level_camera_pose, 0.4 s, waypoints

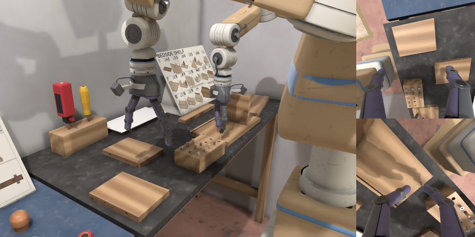R 147 369 902, 0 100 0, 13 0 -99, 27, tips 0 -19 146, 0 24 151. L -77 275 628, 1 100 -1, -75 1 66, 126, tips 0 74 146, 0 -74 147. Base. Camera 430, 0 36 93, 100 0 0
R537592475500600500513500401027t500500500i500500500 L481569407501600499425501566126t500500500i500500500 B500500500

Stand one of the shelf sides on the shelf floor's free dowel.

R537592476501600501513500401021i500494496 L476576402501600499401501511126t500501500
